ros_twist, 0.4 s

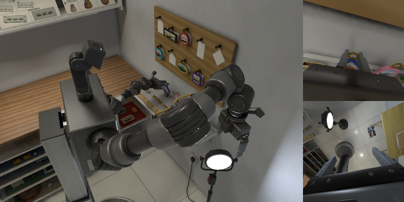R 502 -381 519, 0 0 -100, 0 -100 0, 110. L 683 567 125, 92 19 -34, 20 -98 -1, 29. Base. Camera 29 -828 1209, 27 72 -63, 93 -37 -3

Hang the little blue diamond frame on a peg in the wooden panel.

right_twist: {linear: {x: 0.000, y: 0.000, z: 0.000}, angular: {x: 0.00, y: 0.00, z: 0.00}}
right_gripper: {position: 0.110}
left_twist: {linear: {x: -0.039, y: -0.014, z: 0.175}, angular: {x: -0.02, y: 0.01, z: 0.01}}
left_gripper: {position: 0.000}
cmd_vel: {linear: {x: 0.000, y: 0.000}, angular: {z: 0.000}}
